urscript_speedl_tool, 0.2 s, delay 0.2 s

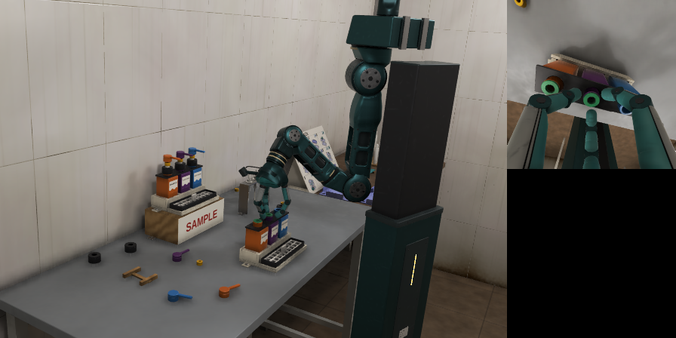R 84 566 1499, 0 100 0, 68 0 73, 36, tips 0 -27 153, 23 13 153, -22 13 152. Base. Camera 702, 2 28 96, 100 -6 0

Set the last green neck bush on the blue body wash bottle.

speedl(in_tool([0.000, 0.000, 0.000, 0.00, 0.00, 0.00]), a=5)
rq_move(192)
set_thumb([0.000, 0.000, 0.000])
set_index([0.000, 0.000, 0.000])
set_middle([0.000, 0.000, 0.000])
set_base([0.000, 0.000, 0.00])
